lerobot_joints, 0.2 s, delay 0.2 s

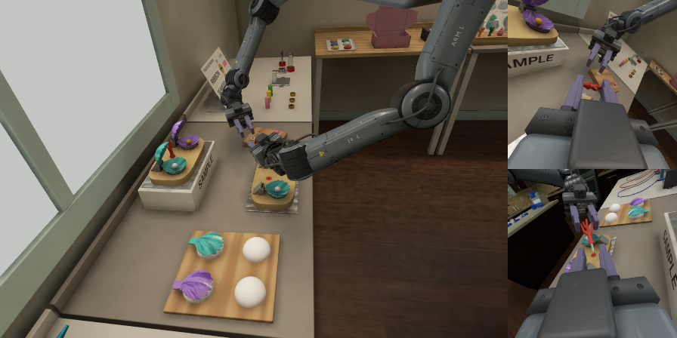R joints 41 43 -95 66 0 56 47, 433 -145 156, 7 98 -19, 98 -10 -15, 27. L joints 22 14 -36 58 -62 16 14, 437 -46 170, 3 -97 -24, -93 -12 34, 35. Torso joints 698. Base. Camera 716 748 690, -25 -76 -60, -93 37 -8
{"right_j1.pos": 40.6, "right_j2.pos": 43.3, "right_j3.pos": -94.5, "right_j4.pos": 65.5, "right_j5.pos": -0.4, "right_j6.pos": 56.5, "right_j7.pos": 46.6, "right_grip.pos": 28, "left_j1.pos": 21.7, "left_j2.pos": 13.7, "left_j3.pos": -35.7, "left_j4.pos": 58.3, "left_j5.pos": -61.8, "left_j6.pos": 16.2, "left_j7.pos": 14.5, "left_grip.pos": 37, "t1.pos": 697.8, "forward.pos": 0.0, "left.pos": 0.0, "turn_left.pos": 0.0}

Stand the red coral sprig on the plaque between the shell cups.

{"right_j1.pos": 43.3, "right_j2.pos": 51.3, "right_j3.pos": -96.4, "right_j4.pos": 80.0, "right_j5.pos": -2.1, "right_j6.pos": 34.7, "right_j7.pos": 52.4, "right_grip.pos": 28, "left_j1.pos": 10.8, "left_j2.pos": 15.6, "left_j3.pos": -31.0, "left_j4.pos": 76.9, "left_j5.pos": -51.6, "left_j6.pos": -4.9, "left_j7.pos": 26.6, "left_grip.pos": 36, "t1.pos": 698.5, "forward.pos": -0.2, "left.pos": -0.1, "turn_left.pos": 0.0}
